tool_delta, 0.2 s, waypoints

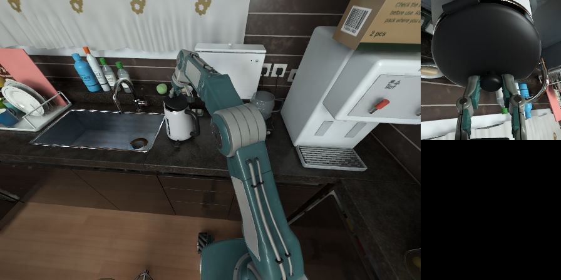R -167 362 641, -45 82 35, -72 -10 -69, 23. Camera 1483, 0 72 69, 100 0 0

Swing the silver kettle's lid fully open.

R507496476491498501478
